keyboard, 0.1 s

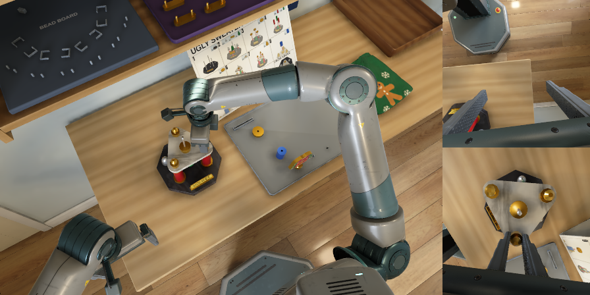R -61 887 424, 0 100 0, 4 0 100, 25. L -233 813 87, 0 100 0, -84 0 -55, 128. Base. Camera 1054, -1 91 42, 100 1 0

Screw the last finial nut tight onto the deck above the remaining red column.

R> e12 x25
